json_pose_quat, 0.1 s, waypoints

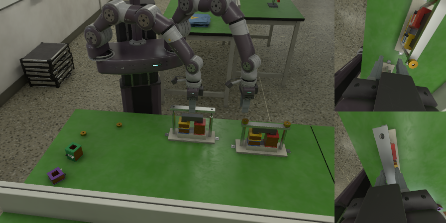R 335 209 176, 0 0 -100, 95 -31 0, 28. L 386 443 183, 0 1 -100, 98 -20 0, 39. Base. Camera 1422 -86 948, -81 13 -58, 17 98 -2
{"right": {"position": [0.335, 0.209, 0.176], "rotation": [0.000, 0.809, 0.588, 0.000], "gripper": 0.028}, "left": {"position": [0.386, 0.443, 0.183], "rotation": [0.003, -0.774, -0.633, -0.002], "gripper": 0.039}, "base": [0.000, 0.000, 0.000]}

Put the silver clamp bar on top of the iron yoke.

{"right": {"position": [0.335, 0.209, 0.172], "gripper": 0.018}, "left": {"rotation": [0.002, -0.777, -0.629, 0.000]}}
